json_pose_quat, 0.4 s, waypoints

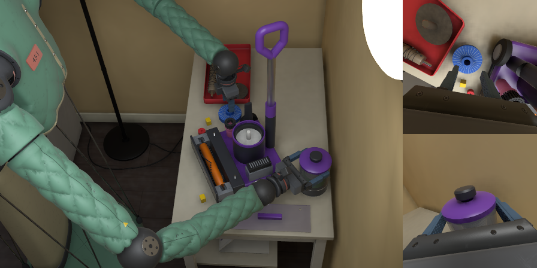R 930 -54 124, 86 50 1, 50 -86 -1, 100. L 653 261 84, 0 0 -100, 34 -94 0, 50. Base. Camera 692 -1118 1652, -7 62 -78, 100 1 -8
{"right": {"position": [0.930, -0.054, 0.124], "rotation": [0.187, -0.681, -0.181, -0.684], "gripper": 0.100}, "left": {"position": [0.653, 0.261, 0.084], "rotation": [0.001, 0.985, 0.172, -0.002], "gripper": 0.050}, "base": [0.000, 0.000, 0.000]}

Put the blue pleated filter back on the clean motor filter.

{"right": {"position": [0.928, -0.055, 0.121], "rotation": [0.189, -0.684, -0.181, -0.681], "gripper": 0.090}, "left": {"position": [0.655, 0.273, 0.060], "rotation": [0.002, 0.985, 0.173, -0.001]}}
